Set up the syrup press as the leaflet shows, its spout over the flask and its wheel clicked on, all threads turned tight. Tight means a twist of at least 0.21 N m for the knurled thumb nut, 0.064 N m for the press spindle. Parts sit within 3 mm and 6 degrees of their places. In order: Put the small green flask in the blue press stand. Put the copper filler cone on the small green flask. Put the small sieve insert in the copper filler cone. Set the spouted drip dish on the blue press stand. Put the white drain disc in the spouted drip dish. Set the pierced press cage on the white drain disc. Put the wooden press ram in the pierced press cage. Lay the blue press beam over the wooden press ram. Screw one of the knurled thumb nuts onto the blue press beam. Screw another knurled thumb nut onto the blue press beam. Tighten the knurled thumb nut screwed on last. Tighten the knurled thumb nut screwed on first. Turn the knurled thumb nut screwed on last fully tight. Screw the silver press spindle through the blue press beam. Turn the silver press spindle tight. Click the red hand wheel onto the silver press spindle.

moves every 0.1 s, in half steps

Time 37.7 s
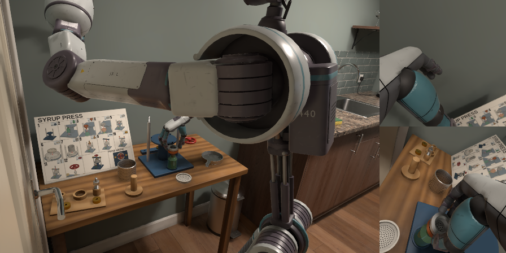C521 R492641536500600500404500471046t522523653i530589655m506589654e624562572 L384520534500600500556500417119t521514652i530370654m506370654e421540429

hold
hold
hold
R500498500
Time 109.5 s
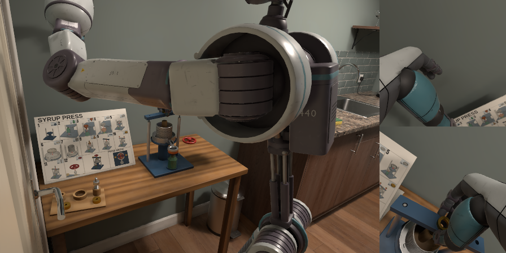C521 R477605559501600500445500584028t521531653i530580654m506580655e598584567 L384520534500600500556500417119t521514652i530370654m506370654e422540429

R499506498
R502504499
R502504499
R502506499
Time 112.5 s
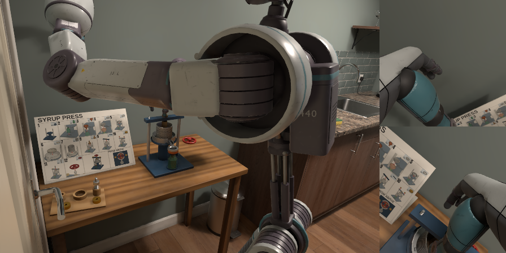C521 R470603552500600501432500573054t521507653i521610655m508554593e591585567 L384520534500600500556500417119t521514652i530370654m506370654e422540429

R442506439500460500500t500511500i500490500
R445512437500460500500t500510500i500490500
R447516437498460501500t500509500i500489500e462508492
R450524437498460501500t500499500i500498500e467510491
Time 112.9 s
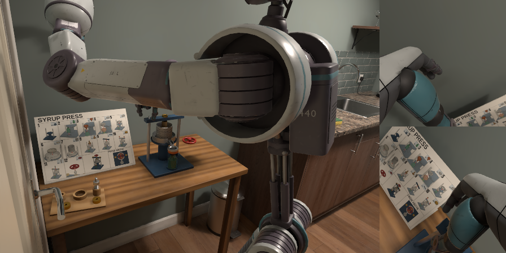C521 R457605538501600501412500548032t521522653i521595655m508554593e581587565 L384520534500600500556500417119t521514652i530370654m506370654e422540429

R453528438498462501500t501507499i501491499m500500498e468512490
R456532435498462501500t500499500i500497500m500501500
R459534435498460501500t500503500i500497500m500500501
R462536436498460501500t500506499i501494499m501500500
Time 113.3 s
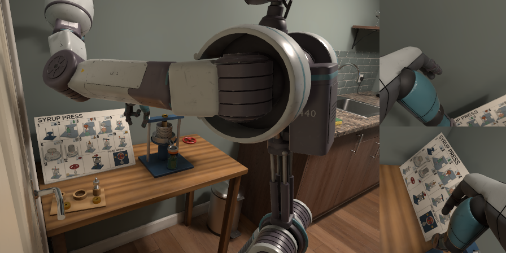C521 R449610526501600501403501525028t522524653i522591655m508554592e574590562 L384520534500600500556500417119t521514652i530370654m506370654e422540429

R463538434498460501500t500499500i500499500m500500501
R466542434498460501500t500499500i500499500
R469544435500460500500t500498501i500503501
R470544436500460500500i500502500
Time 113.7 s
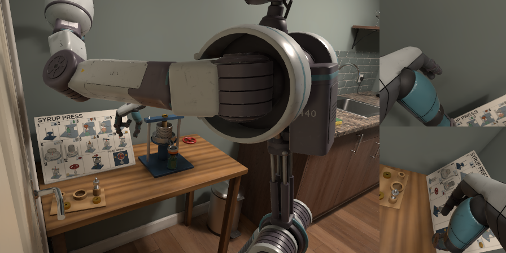C521 R441619511501600501400501493026t521525653i522589655m508554593e567593559 L384520534500600500556500417119t521514652i530370654m506370654e422540429

R469544435498460501500
R472544435498460501500
R473544434498462501500
R473544434500462500500
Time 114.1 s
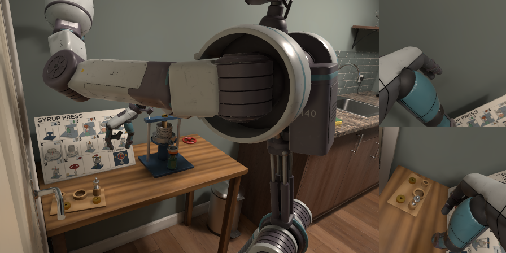C521 R435627499500600501405500469027t521525653i522590654m508554593e559596555 L384520534500600500556500417119t521514652i530370654m506370654e422540429

R472544435500460500500e454504479
R473544434500460500500e452502477
R473546434498460501500
R473546434498460501500
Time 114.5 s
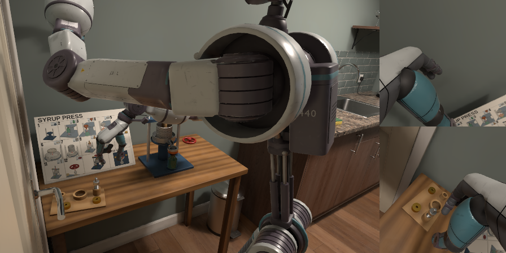C521 R429638484500600501420500440027t522525653i522590654m508554593e549597549 L384520534500600500556500417119t521514652i530370654m506370654e422540429

R472546435499460498500
R472544435500462500500
R470546436500462500500
R474546441500464500500
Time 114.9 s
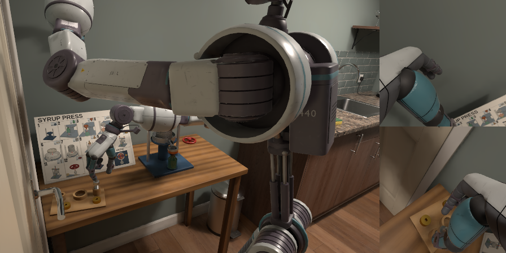C521 R423647470500600501440500420027t522525653i522590654m508554593e537598541 L384520534500600500556500417119t521514652i530370654m506370654e422540429

R473540449500466500500
R483528467500478500500
hold
hold
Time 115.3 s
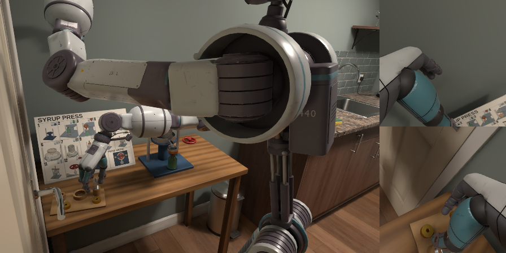C521 R419653463500600501454500411027t522525653i522590654m508554593e530599535 L384520534500600500556500417119t521514652i530370654m506370654e422540429

hold
hold
hold
R500524497499498498500
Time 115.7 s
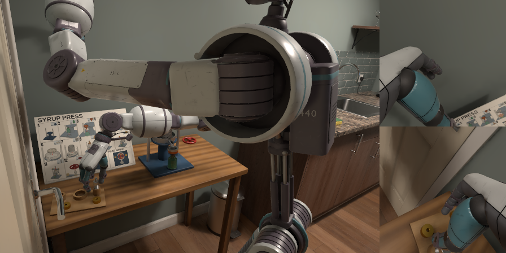C521 R420653463500600500453500412027t522525653i522590654m508554593e530599535 L384520534500600500556500417119t521514652i530370654m506370654e422540429

R502546493
R503560495497498500500
R500556497
R500550500
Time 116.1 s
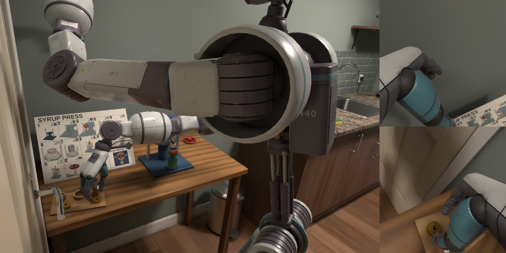C521 R420663462500600499454499411027t522525653i522590654m508554593e531603531 L384520534500600500556500417119t521514652i530370654m506370654e422540429

R502544499
R500526500
R500510500
hold
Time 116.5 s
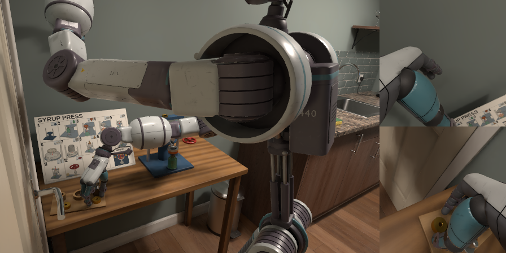C521 R420669462500600499454499411027t522525653i522590654m508554593e531605529 L384520534500600500556500417119t521514652i530370654m506370654e422540429

hold
Rt500502500i499499500
Rt500506500i500496500
hold
Ri500496500
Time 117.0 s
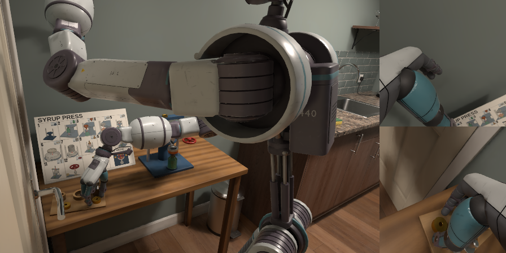C521 R420669462500600499454499411023t521527654i522588655m508554593e531605530 L384520534500600500556500417119t521514652i530370654m506370654e422540429

Rt500506499i500496500
Ri500496500
Rt500501500i500496500
Rt500498500i500496500
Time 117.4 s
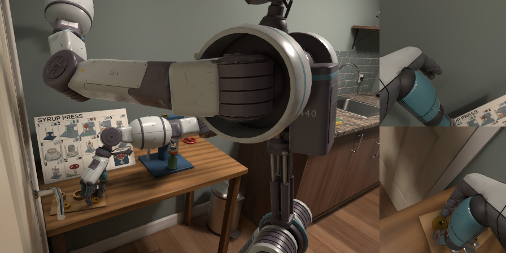C521 R420669462500600499454499411017t521532653i523584655m508554593e531605529 L384520534500600500556500417119t521514652i530370654m506370654e422540429

Ri500495500
Ri501495500
Ri501494500
Ri501494500
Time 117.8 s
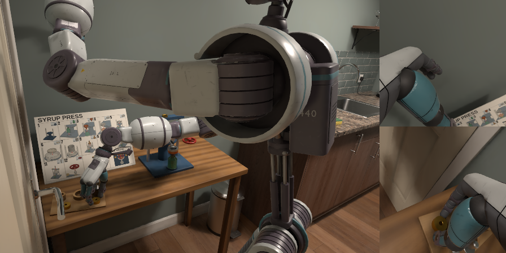C521 R420669462500600498454498411018t521530653i523581655m508554593e531605529 L384520534500600500556500417119t521514652i530370654m506370654e422540429

Ri501493499
Rt501503500i501495499m500500499
Rt501508499i501492498m500500497
Rt501513498i501489497m500499496
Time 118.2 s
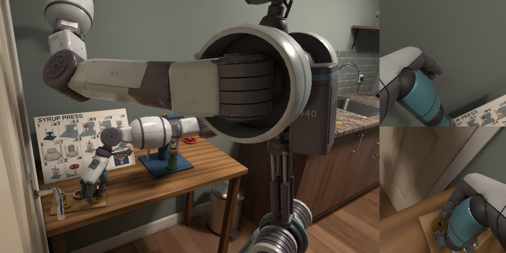C521 R420669462500600498454498411015t521530653i524578655m508554592e531605529 L384520534500600500556500417119t521514652i530370654m506370654e422540429

R503500503i502488496m500500496
R505484503502504499500t501512497i502487496m500500496
R511462504502510499500m500500496e511486525
R524432514500520500500t502513498m500500496
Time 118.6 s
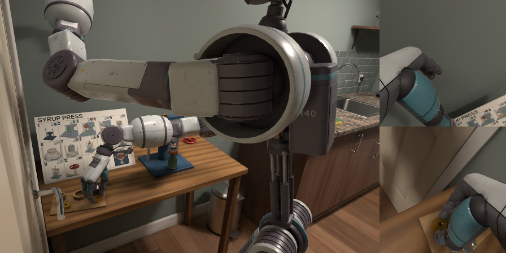C521 R421666462500600499451499413014t521531653i524577655m508554587e533604532 L384520534500600500556500417119t521514652i530370654m506370654e422540429

R539416528500528500500m500500496
R546414545500532500500
R545418557500534500500m500500496
R538422567499534498500
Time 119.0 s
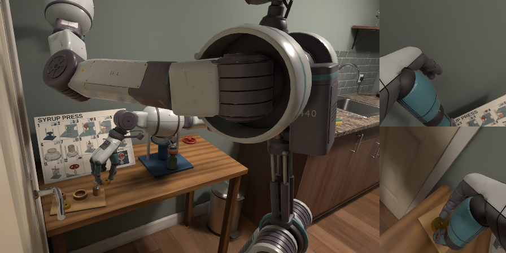C521 R429648471499600500434499425014t521531654i524577655m509554582e544601543 L384520534500600500556500417119t521514652i530370654m506370654e422540429

R535426570499534498500
R530426574499532498500t501513497i502488497m500501498
R530428577500532500500
R530430579500534500500
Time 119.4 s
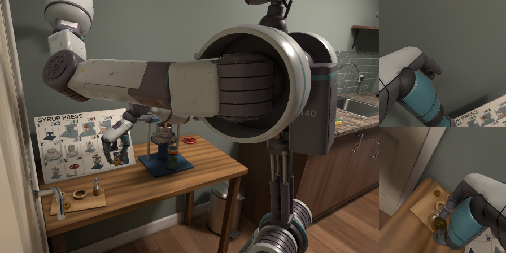C521 R435635484500600499420499440014t521531654i524577655m509555580e556596553 L384520534500600500556500417119t521514652i530370654m506370654e422540429

R531432578500534500500
R531434581500532500500
R530432582500532500500
R530434582500534500500e545462535
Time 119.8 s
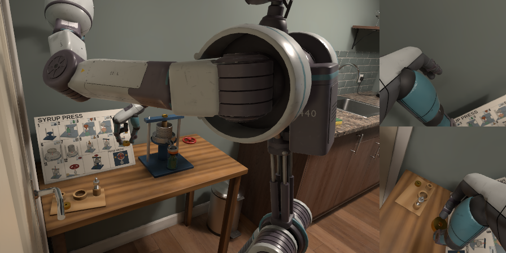C521 R442619502499600499407499464014t521532653i524578655m509555579e567590560 L384520534500600500556500417119t521514652i530370654m506370654e422540429

R530436582500534500500
R529438585500534497500
R531440587500534497500
R532444588502534499500
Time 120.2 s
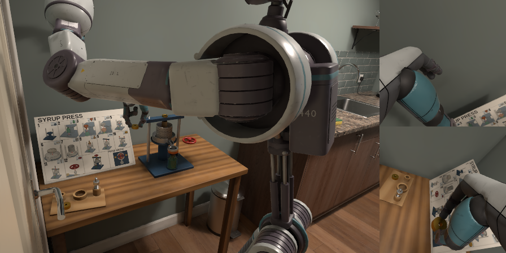C521 R448608518500600499401499485014t521532653i524578655m509555579e576583567 L384520534500600500556500417119t521514652i530370654m506370654e422540429

R536450590500532500500
R537462594500532500500
R540478594500532500500
R535502580502528499500
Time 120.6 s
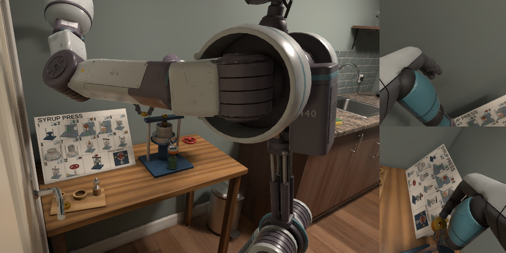C521 R456598539499600499401499511014t521532653i524578655m509555579e587577570 L384520534500600500556500417119t521514652i530370654m506370654e422540429

R527518561502522499500
R514520533502514499500
Re513494503
hold
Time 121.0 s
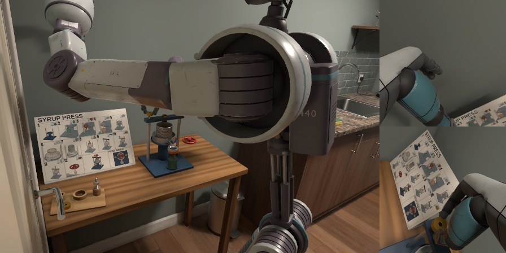C521 R460601547500600499402500522014t520532653i524578655m509555579e593577571 L384520534500600500556500417119t521514652i530370654m506370654e422540429

Rt503513497
hold
R500502500
R498504501
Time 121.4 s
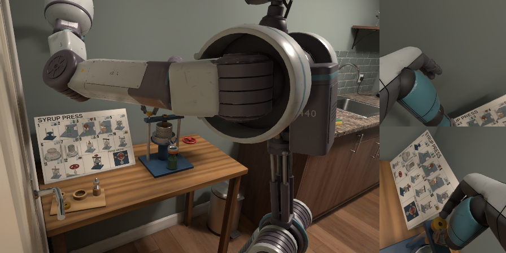C521 R460601547500600500402500522014t522532653i524578655m509555579e592576571 L384520534500600500556500417119t521514652i530370654m506370654e422540429

R497506503
R496506501
R497506500
R499508498
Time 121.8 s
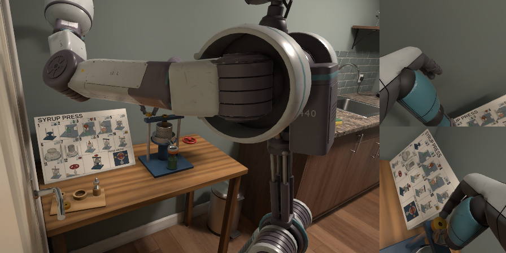C521 R459602547500600500402500522014t522532653i524578655m509555579e592577571 L384520534500600500556500417119t521514652i530370654m506370654e422540429

R502510499
R502510499500498500500
R500508500
hold
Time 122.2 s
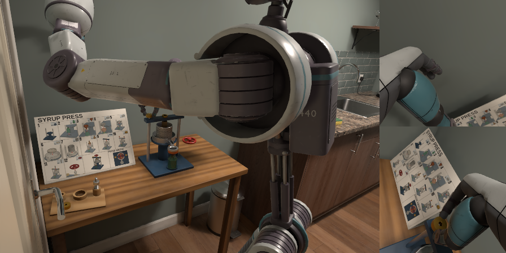C521 R459604547500600500402500521014t522532653i524578655m509555579e593577570 L384520534500600500556500417119t521514652i530370654m506370654e422540429

R499500498
hold
hold
hold
hold
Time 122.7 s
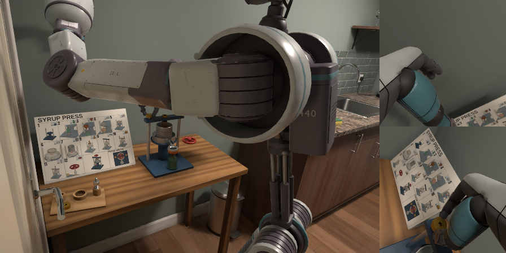C521 R459604547500600500402500521014t522532653i524578655m509555579e592577571 L384520534500600500556500417119t521514652i530370654m506370654e422540429

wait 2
R499502498
R500502500500506500500
R500502500500516500500
R499504498500528500500
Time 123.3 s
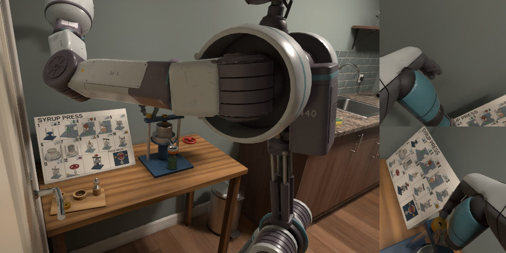C521 R459604547500600500404500528014t521532653i524578655m509555579e592578570 L384520534500600500556500417119t521514652i530370654m506370654e422540429

R500504500500536500500
R500502500500542500500
R500502500502544499500
R499504498502542499500
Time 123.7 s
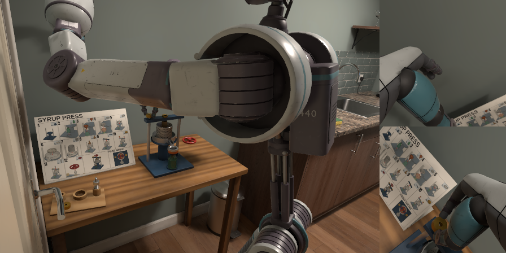C521 R459604548500600500416500554014t520532653i524577655m509555579e588582568 L384520534500600500556500417119t521514652i530370654m506370654e422540429

R500504500502542499500
R500504500500542500500
R499504498501544502500
R499504498502534499500
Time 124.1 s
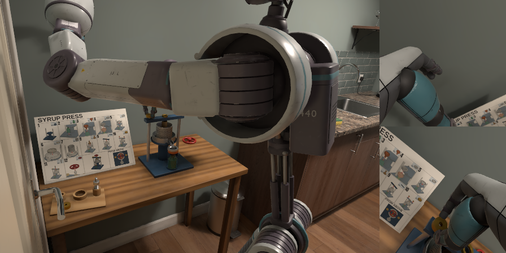C521 R460604548499600500433500574014t520532653i524577655m509555579e581586566 L384520534500600500556500417119t521514652i530370654m506370654e422540429

R499502498502518499500
hold
hold
hold
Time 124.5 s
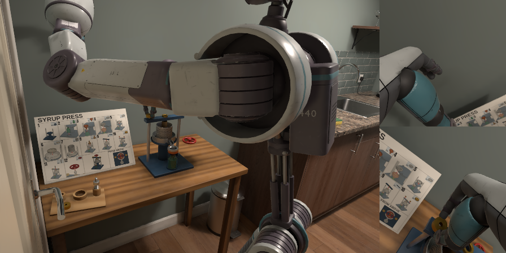C521 R460604548499600500439499579014t519532653i524577655m509555579e579587565 L384520534500600500556500417119t521514652i530370654m506370654e422540429

R499504498t503507499i501494499
Rt499500500i500499500
Rt500499500i500501500
R500502500
R508500494t501499500
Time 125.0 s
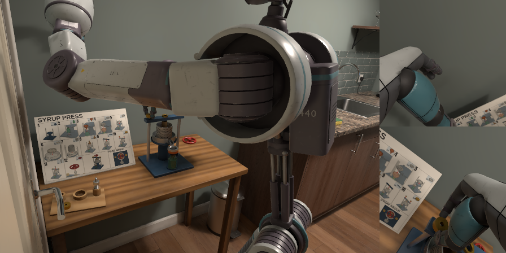C521 R459604547499600500439499579016t519530653i524579656m509555579e578587565 L384520534500600500556500417119t521514652i530370654m506370654e422540429

R515500487t501499500i500501500
R534502490500490500500t500495500i499504499m500500501
R550502497502480499500t501493500i499507498m500499506
R558502491500476497500t501491500i498507497m500500507
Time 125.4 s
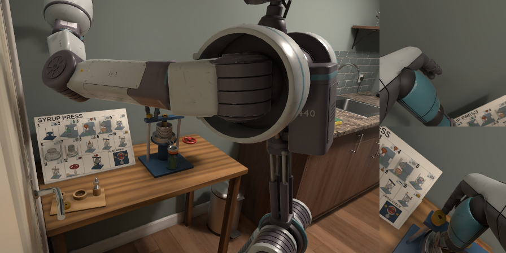C521 R465605546500600501434499575027t519526653i522592656m509555581e585586566 L384520534500600500556500417119t521514652i530370654m506370654e422540429

R550502476499476498500t502494500i499504498m500500507
R529500463497476500500t501498500m500500507e538486508
R505502456500474500500t501501500i500497499m500499506
R479500460500474500500i500495500
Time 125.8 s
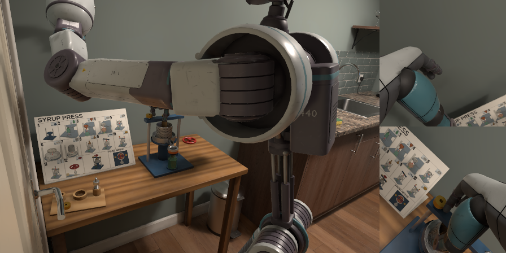C521 R473604541500600501423499564033t521521653i521595653m509554591e594583567 L385520535500600500556500417119t521514652i530370654m506370654e422540430

R459502467499472498500i500498500m500500502
R452502496499472498500t500501500i499503501
R458504522499472498500i499505501
R477502548498474501500i499507502
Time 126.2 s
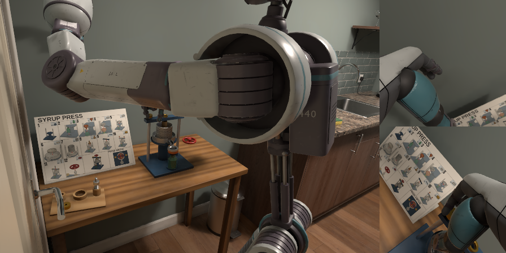C521 R466605537500600501413500550028t521522653i522589653m509554592e590583568 L384520533500600500556500417119t521514652i530370654m506370654e421540429

R497502559498476501500i498507502
R520502561500476500500i497506501
R536502553500478500500
R543502529500476500500i499495500
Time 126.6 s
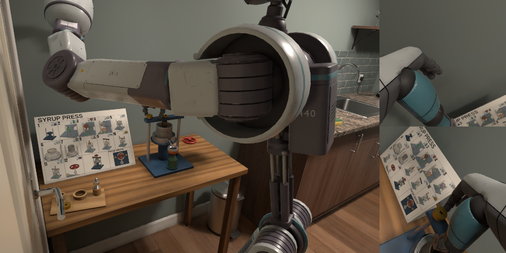C521 R467605548500600501405500532034t521523653i521600655m509554593e599578570 L384520534500600500556500417119t521514652i530370654m506370654e422540429

R544502505500478500500i500494500
R533500477500486500500i500495499
R519502458i500494499
R493502448
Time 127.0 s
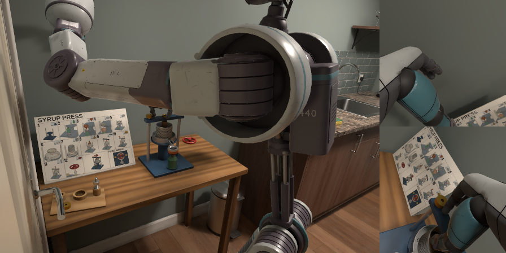C521 R474605548500600501403499522031t521523653i521593655m509554593e608574571 L385520535500600500556500417119t521514652i530370654m506370654e422540429

R471502453499498498500e456516498
R454502476
R449502501i498505500
R461504528i498508501
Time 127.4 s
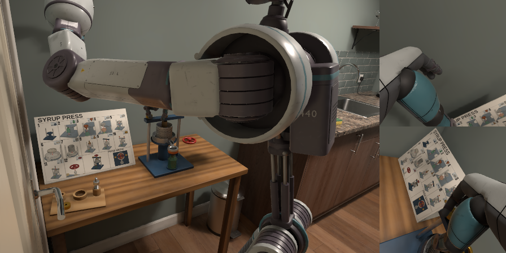C521 R469605540500600501402500521026t521523653i523584653m509554593e599578570 L384520534500600500556500417119t521514652i530370654m506370654e422540429

R477502550i497512501
R503502563i496514501
R525504565i495509500
R544506534i498499500
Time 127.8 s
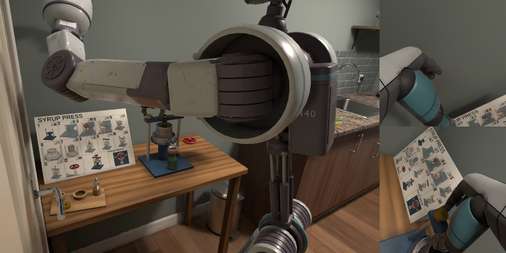C521 R465605547500600501402500520034t521523653i521601655m509554593e601576571 L383520533500600500556500417119t521514652i530370654m506370654e422540429

R549502503i499496500
R537498472i500494500
R517500455i501494500
R492502450i501494500
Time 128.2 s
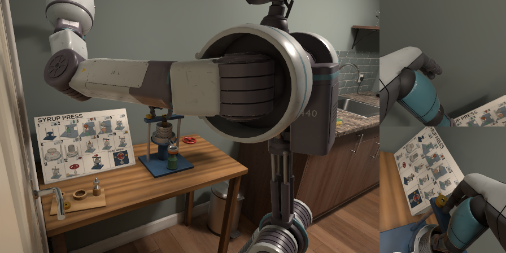C521 R475606546500600501402500522030t521523653i521593655m509554593e608574571 L385519534500600500556500417119t521514652i530370654m506370654e422540429

R470502455i500499500
R455504478
R450504503i499505500
R460502531i499508501
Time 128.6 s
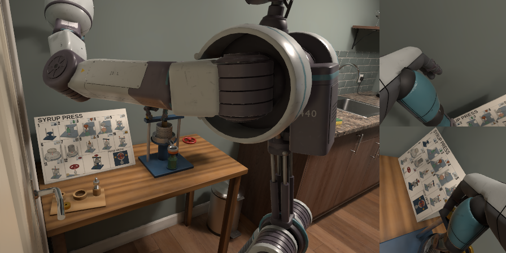C521 R468606540500600501402500521026t521523653i523584654m509554593e599579570 L384520534500600500556500417119t521514652i530370654m506370654e422540429

R476502549i497512501
R500502562i496515501
R524504563i496508500
R544504534i497498500e550474507
